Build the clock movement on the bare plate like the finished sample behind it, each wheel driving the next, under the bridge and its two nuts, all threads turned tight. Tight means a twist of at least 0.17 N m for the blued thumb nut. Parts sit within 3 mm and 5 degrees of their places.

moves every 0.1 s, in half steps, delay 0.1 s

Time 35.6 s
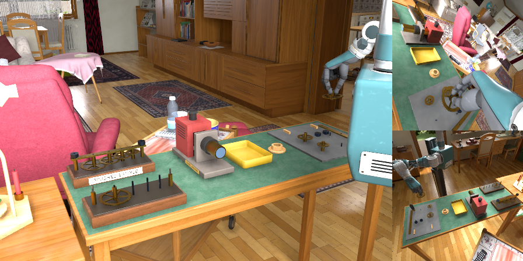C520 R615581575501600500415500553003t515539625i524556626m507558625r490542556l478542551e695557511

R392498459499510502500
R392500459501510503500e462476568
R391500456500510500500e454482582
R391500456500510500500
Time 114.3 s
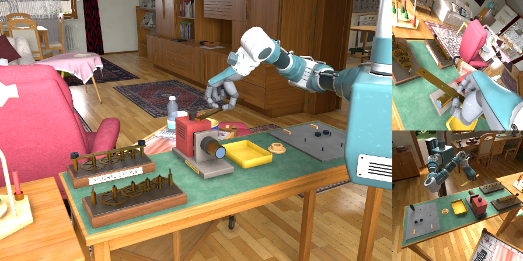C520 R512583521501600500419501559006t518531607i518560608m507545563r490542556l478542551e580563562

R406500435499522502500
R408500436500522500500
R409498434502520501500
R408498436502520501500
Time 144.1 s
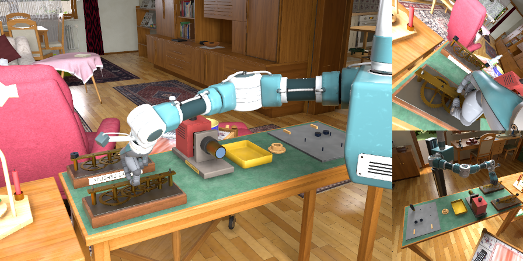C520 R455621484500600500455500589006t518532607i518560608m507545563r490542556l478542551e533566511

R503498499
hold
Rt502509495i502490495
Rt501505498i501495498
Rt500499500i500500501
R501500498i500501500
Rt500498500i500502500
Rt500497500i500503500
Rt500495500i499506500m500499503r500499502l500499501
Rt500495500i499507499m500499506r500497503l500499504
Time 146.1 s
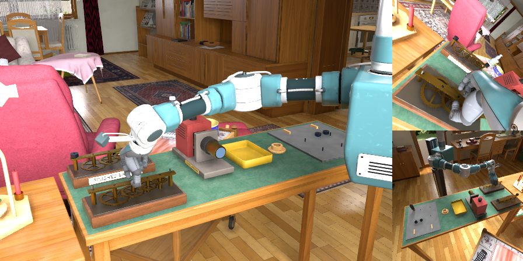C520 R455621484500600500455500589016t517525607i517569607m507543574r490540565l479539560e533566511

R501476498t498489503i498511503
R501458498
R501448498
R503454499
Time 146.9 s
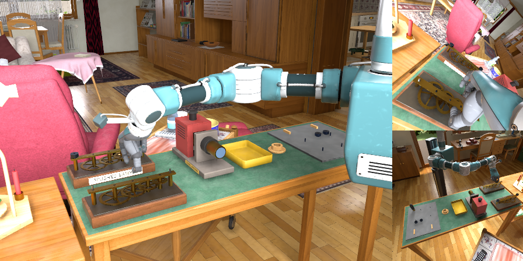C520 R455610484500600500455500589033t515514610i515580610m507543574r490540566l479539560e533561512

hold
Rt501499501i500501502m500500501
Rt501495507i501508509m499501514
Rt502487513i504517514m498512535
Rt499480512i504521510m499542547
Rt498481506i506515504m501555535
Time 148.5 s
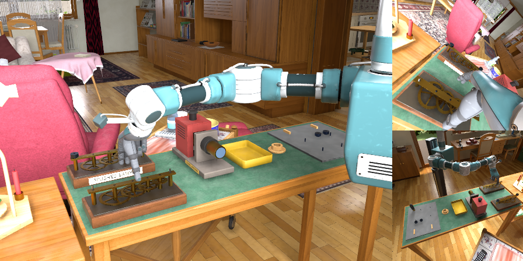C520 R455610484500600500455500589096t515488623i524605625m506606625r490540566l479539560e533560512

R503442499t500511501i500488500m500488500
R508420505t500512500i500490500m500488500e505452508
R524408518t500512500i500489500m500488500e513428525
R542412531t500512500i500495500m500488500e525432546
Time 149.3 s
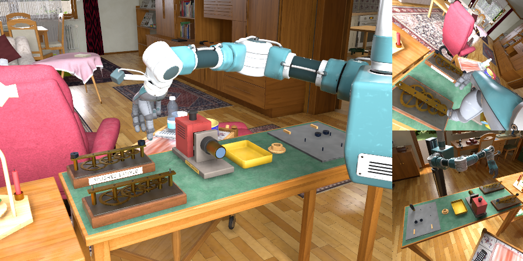C520 R469585495500600500455500589055t515511624i524581626m506582626r490540566l479539560e544541530

R591500566t499500500i500499500m500499500r500500501l501500500e573472583
R591502566t500504500i500497500m500497500r499500500l500500499e579468575
R589500565t500499500i500501500m500501500r500500501l500500501e582474569
R589500565
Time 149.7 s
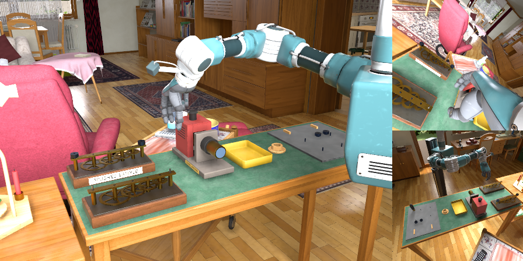C520 R487585509499600500455500589049t515515624i524579626m506579626r490540566l479539559e560534546

R589500565
R590500568
R589498565
R589500565e605514551
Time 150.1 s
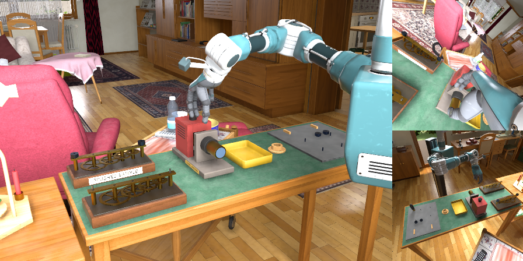C520 R505585522499600500455500589052t515514624i524580626m506581626r490540566l478539560e579536559

R589500565e612512543
R589500565
R589498565
R587498565
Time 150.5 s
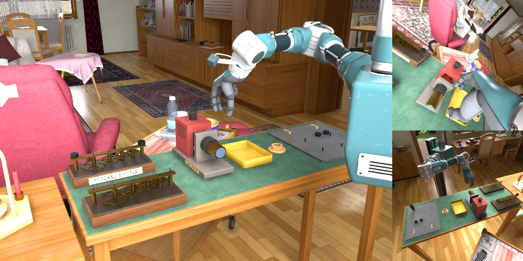C520 R521585534500600500455500589052t515514624i524580626m506581626r490540566l478539560e597538565

R587498565
R589500565500498500500
R589500565
R589498565
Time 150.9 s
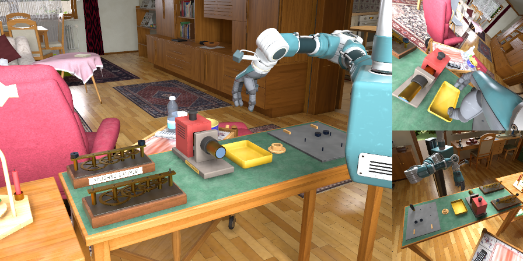C520 R542585550500600499454500589052t515514624i524580626m506581626r490540566l478539560e629549567

R587498565
R588500566
R588500566
R589498565503500499500
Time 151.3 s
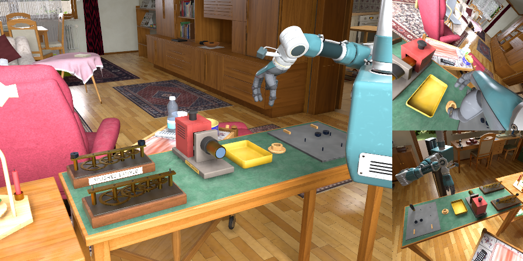C520 R557585562500600499454501589052t515514624i524580626m506581626r490540566l478539560e647557563

R588498564e589552444
R587498565e577554444
R588500566
R588500566
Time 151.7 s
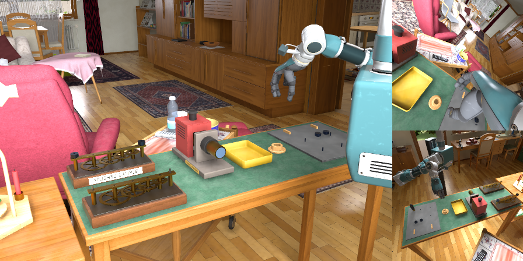C520 R578585577500600500454500589052t515514624i524580626m506581626r490540566l478539560e668569549

R588498566
R587498565e537532455
R588500566502500501500e531530458
R588504566e526526462
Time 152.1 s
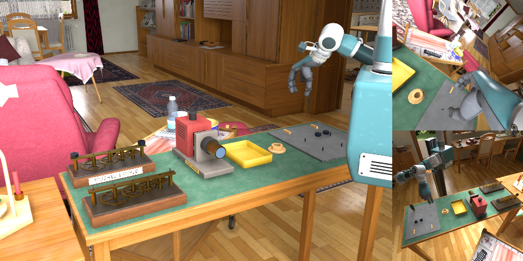C520 R596585591500600500454500589052t515514624i524580626m506581626r490540566l478539560e676575540

R587518565e525520464
R580538561e521520466
R565566550e519522465
R548586537e518526464
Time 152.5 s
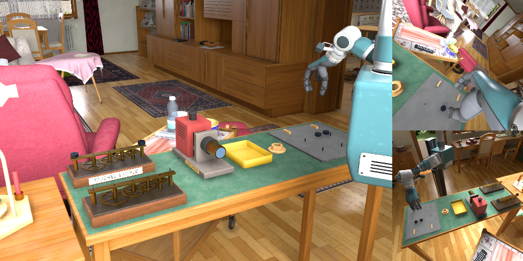C520 R613591604500600500454500589052t515514624i524580626m506581626r490540566l478539560e680580532

R527602521e514528466
R511608509e512526470
R502604501e509522475
R499594497e505518480
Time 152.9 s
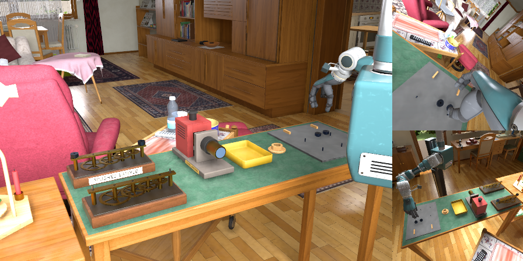C520 R618609608500600500454500589052t515514624i524580626m506581626r490540566l478539560e683584528

R498570499e501516487
R498544499
R498518499
R498506496
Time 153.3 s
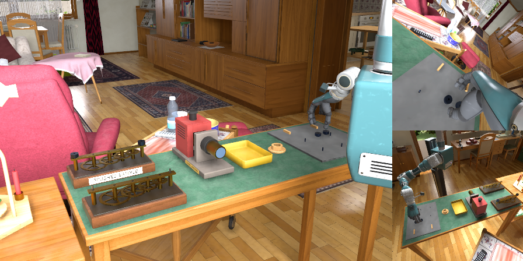C520 R619624608500600500454500589052t515514624i524580626m506581626r490540566l478539560e683587524

R498500496500502500500
hold
hold
hold
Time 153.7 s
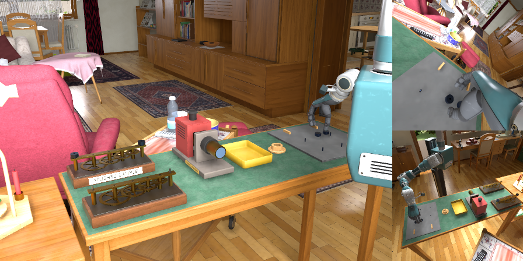C520 R618625608500600500454500589052t515514624i524580626m506581626r490540566l478539560e683587524

hold
hold
R496500500
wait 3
R499508497t500503500i500497500m500497500
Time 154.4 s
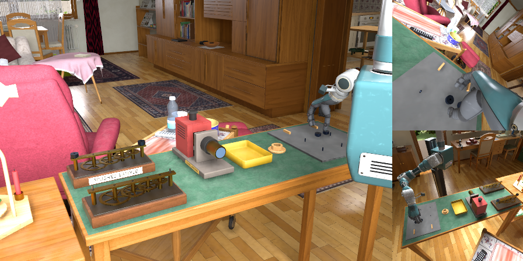C520 R618625608500600500454500589052t515514624i524580626m506581626r490540566l478539560e683587524

R498516496t500505500i500495500m500495500
R498526496i500495500m500495500
R497528498t500504500i500495500m500495500
R498526499t500504500i500494500m500495500
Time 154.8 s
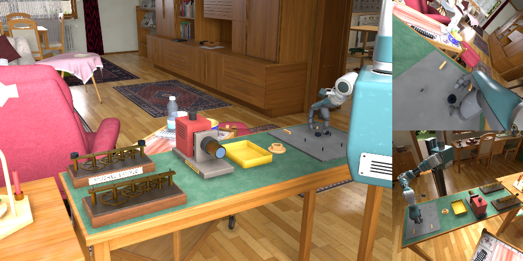C520 R618629608500600500454500589043t515518624i524575626m506576626r490540566l478539560e683587524

R498518499t500504500i500494500m500495500e497512498
Rt500504500i500494500m500495500
Rt500504500i500494500m500495500
Rt500504500i500494500m500495500
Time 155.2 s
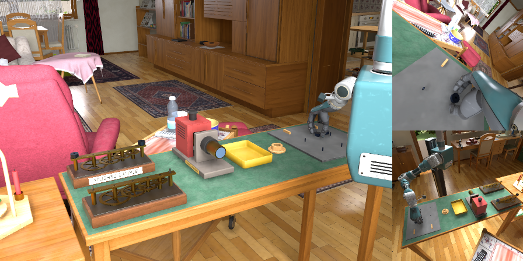C520 R618632608500600500454500589032t515522624i524568626m506570626r490540566l478539560e683589524

Rt500504500i500494500m500494500
Rt500505500i500494500m500495500
Rt500505500i500494500m500494500
Rt500505500i500494500m500494500
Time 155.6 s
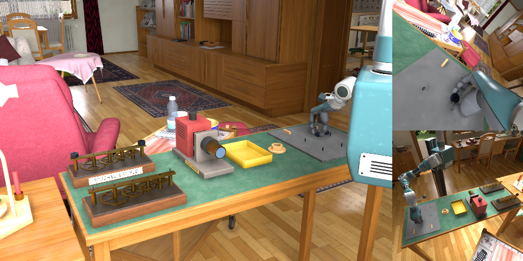C520 R618632608500600500454500589019t515527625i524560626m506563626r490540566l478539560e683589524

Rt500502499i500498499m500499499
Rt500507498i499497498m500498498r500500499l501500499
Rt500511497i499497498m500497497r500500497l501500497
Rt500510498
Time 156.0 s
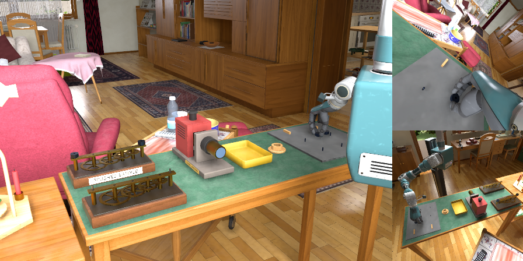C520 R618632608500600500454500589017t515528624i524559625m506562625r490540565l479539558e683589524

Ri499496499m500495499r500500497l501500497
Ri499495499r500500497l501500498
R499494497l500500498
R499482497m500495498r500500497l500500498
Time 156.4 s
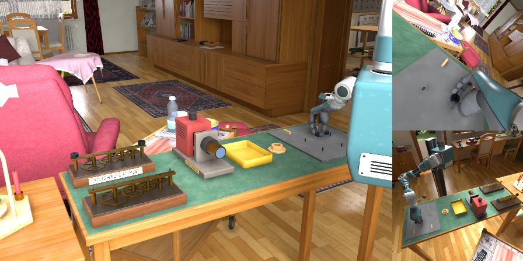C520 R618632608500600500454500589017t515529624i524559626m506562626r491540561l480539555e683589524

R497462498
R493438496t501509498r500501497l500501498
R486422492e497484517
R480416487e492486521
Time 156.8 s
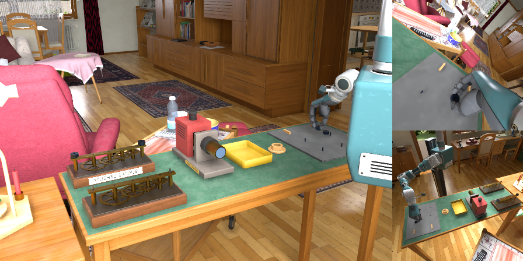C520 R617621607500600500455500589017t515528625i524559626m506562626r491541558l479540553e683586525

R479428489r499501498l500501498e492488521
R484450492
R490472494
Rr500502499l500501500
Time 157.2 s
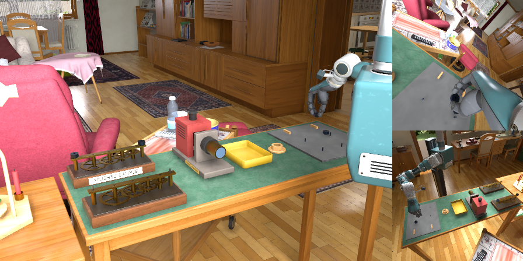C520 R613610606500600500455500589017t515528625i524559626m506562626r490541556l478541551e682584528

hold
hold
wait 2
B503504500
B510513500
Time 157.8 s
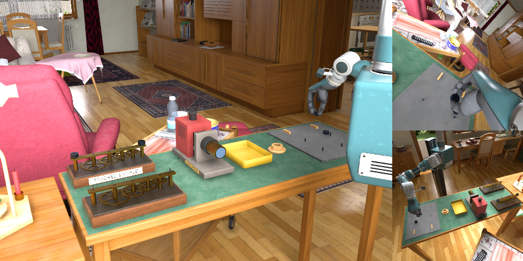C520 R613610606500600500454500589017t515528625i524559626m506562626r490543556l478542551e682583528

B520526500
B528537500
B530540500
B525533500
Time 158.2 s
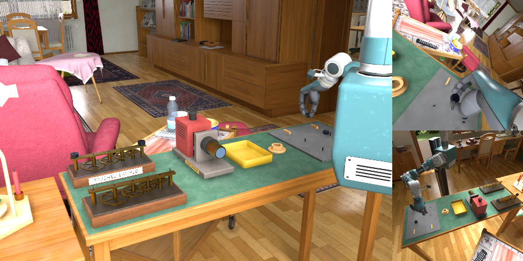C520 R598610598500600500454500589017t515528625i524559626m506562626r490543556l478542551e668583521

B515519500
hold
hold
hold
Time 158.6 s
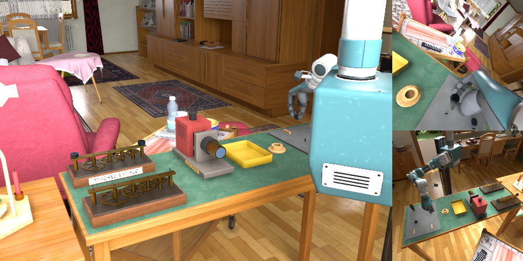C520 R593610596500600500455500589017t516528625i524559626m506562626r490543556l478542551e661583518

hold
hold
hold
hold
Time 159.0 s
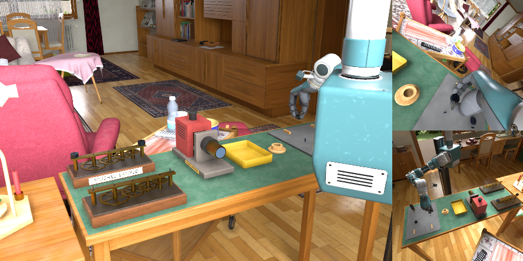C520 R594610596500600500455500589017t516528625i524559626m506562626r490543556l478542551e662583518

hold
R499486497
R498468496
R495438497
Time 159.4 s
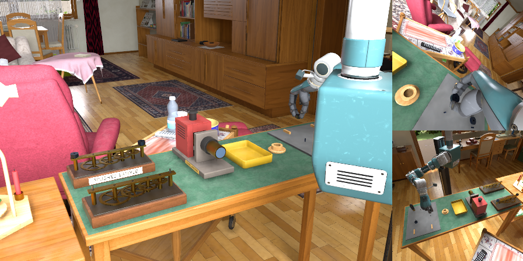C520 R594607596500600500455500589017t516528625i524559626m506562626r490543556l478542551e662583519

R491416492500496500500e485484528
R473406479500490500500e481482535
R454412464500482500500e476482539
R432436446501476498500e478480536
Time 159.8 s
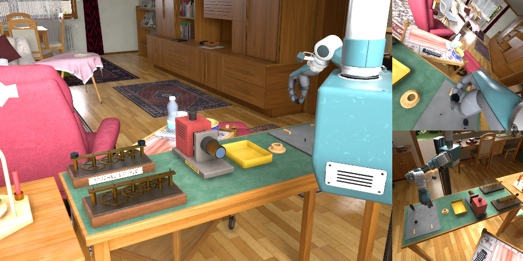C520 R589590592499600500449500586017t516528625i524559626m506562626r490543556l478542551e659579525

R418460435501470498500e477482533
R410484428498468499500e479486530
R409494427497466501500e480486528
R409500427499466502500e475484529
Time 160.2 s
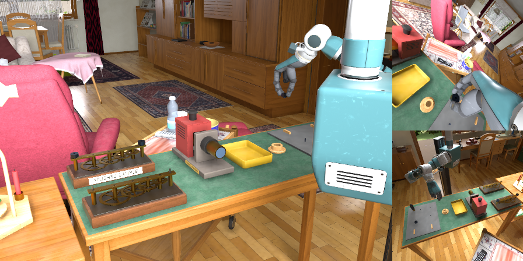C520 R574585581500600500434500575017t516528625i524559626m506562626r490543556l478542551e656576530

R410500425500466500500e473480533
R409500427500466500500e468476537
R409500427500464500500e461472540
R409498427499466502500e456470541
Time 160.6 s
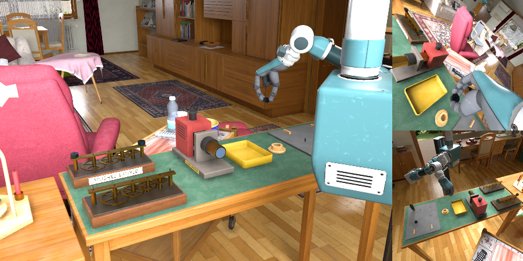C520 R553585565500600501416500554017t516528625i524559626m506562626r490543556l478542551e647570539

R410500425499466502500
R412500426499466502500
R410500425500466500500
R409498427500466500500
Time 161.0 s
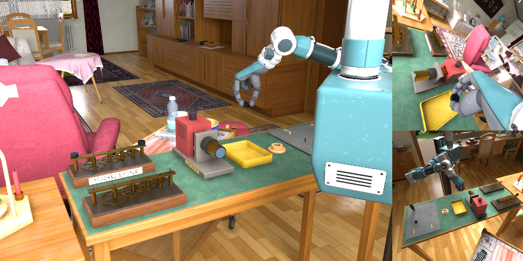C520 R534585550500600500405500533017t516528625i524559626m506562626r490543556l478542551e635562548

R410498428499466502500
R412500426499466502500
R412500426499466502500
R412498426500466500500e408454523
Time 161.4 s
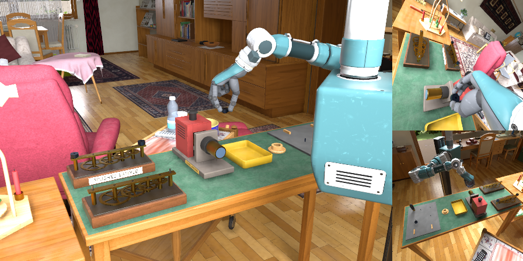C520 R516585536500600500400500509017t516528625i524559626m506562626r490543556l478542551e617553556

R410498428500466500500
R412496426499466502500
R412500426499466502500
R412498429501466503500
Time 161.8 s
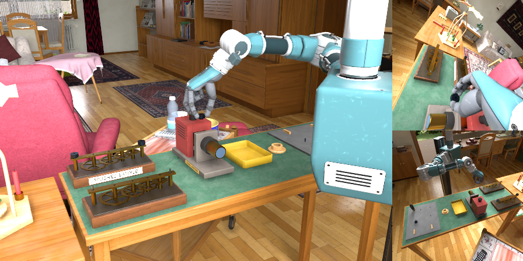C520 R499585523501600500401501488017t516528625i524559626m506562626r490543556l478542551e601546558

R410498428501466503500e394474489
R412498426499466502500
R412498426499468502500
R412500426499468502500
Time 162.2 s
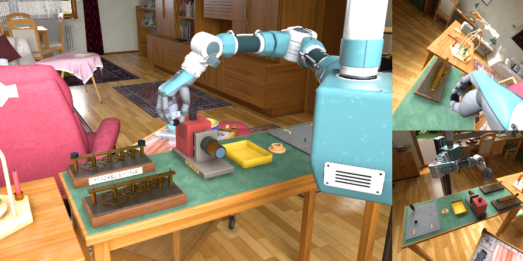C520 R481585509501600500407501464017t516528625i524559626m506562626r490543556l478542551e579540556

R410498428501466503500
R410498428502466501500e393500452
R412498426502466501500
R412498426499466502500
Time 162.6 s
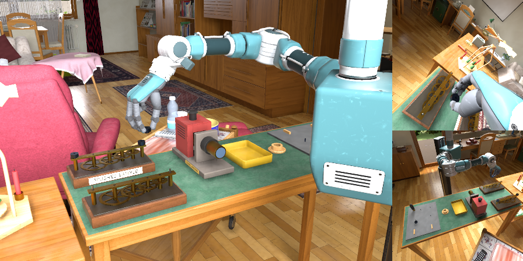C520 R460585493501600501419501441017t516528625i524559626m506562626r490543556l478542551e551540545

R412500426499466502500
R412510429499468502500e401524420
R414522430501468503500
R424548436501472503500
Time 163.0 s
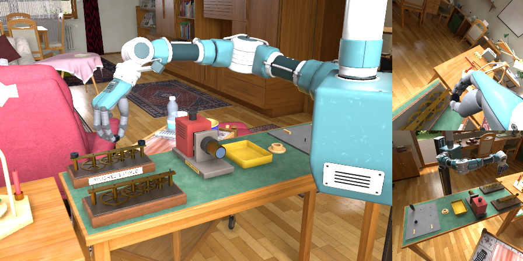C520 R442587479501600500436500424017t516528625i524559626m506562626r490543556l478542551e530545529

R437572447501476503500
R460590466500484500500
R478590482500492500500e475550464
R493572493
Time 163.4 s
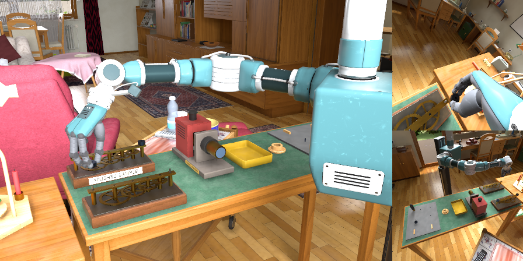C520 R432602471501600500446500416017t516528625i524559626m506562626r490543556l478542551e521554518

R498544496501500503500
R502520497
hold
R501500498
